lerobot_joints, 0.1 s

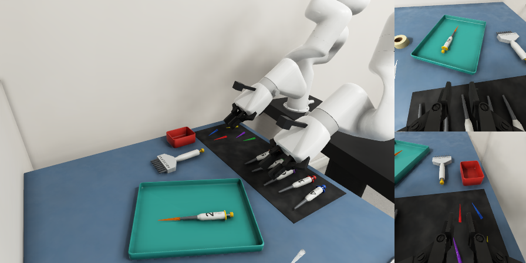R joints 86 32 -47 139 37 -24 9, 562 -88 65, 79 3 -62, 4 -100 0, 22. L joints 75 29 -57 145 4 -29 30, 594 188 72, 79 1 -61, 2 -100 1, 32. Camera 970 611 464, -32 -81 -49, -93 36 1
{"right_j1.pos": 86.1, "right_j2.pos": 31.6, "right_j3.pos": -47.3, "right_j4.pos": 139.1, "right_j5.pos": 37.4, "right_j6.pos": -23.7, "right_j7.pos": 9.2, "right_grip.pos": 25, "left_j1.pos": 75.2, "left_j2.pos": 29.4, "left_j3.pos": -56.5, "left_j4.pos": 144.8, "left_j5.pos": 3.7, "left_j6.pos": -28.9, "left_j7.pos": 30.2, "left_grip.pos": 36}

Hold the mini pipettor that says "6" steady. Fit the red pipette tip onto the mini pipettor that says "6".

{"right_j1.pos": 86.1, "right_j2.pos": 31.4, "right_j3.pos": -47.2, "right_j4.pos": 139.2, "right_j5.pos": 37.3, "right_j6.pos": -23.7, "right_j7.pos": 9.2, "right_grip.pos": 25, "left_j1.pos": 102.1, "left_j2.pos": 35.8, "left_j3.pos": -69.1, "left_j4.pos": 151.7, "left_j5.pos": 22.1, "left_j6.pos": -21.5, "left_j7.pos": 33.0, "left_grip.pos": 36}
